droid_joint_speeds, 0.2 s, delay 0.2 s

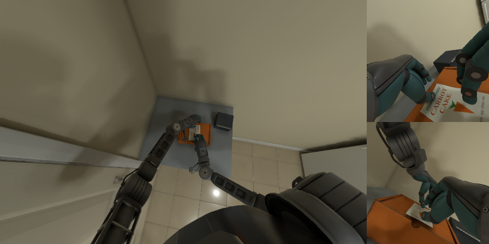R joints -31 14 -30 99 77 51 -59, 360 -177 123, 69 -12 -71, 66 -30 69, 18, tips 15 31 124, 21 63 125, 4 63 125, -12 63 121. L joints 33 -9 -62 44 88 -28 -65, 458 -239 107, -1 -40 -92, -30 88 -38, 28, tips 15 -25 124, 21 -68 125, 4 -68 126, -13 -69 122. Torso joints 733. Base. Head -24 68. Camera 212 -24 912, 34 -15 -93, -41 -91 0

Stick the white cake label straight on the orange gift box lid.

[-0.08, 0.31, 0.12, -0.07, -0.24, 0.19, 0.34, 0.81, 0.000, 0.000, 0.000, 0.000, 0.000, 0.000, 0.000, 0.000, 0.000, 0.000, 0.000, 0.000, 0.00, 0.00, 0.00, 0.01, 0.00, 0.00, 0.00, 0.62, 0.000, -0.007, 0.004, 0.000, 0.000, 0.000, 0.000, 0.000, 0.000, 0.000, 0.000, 0.000, 0.000, 0.000, 0.000, 0.00, 0.00, 0.00]
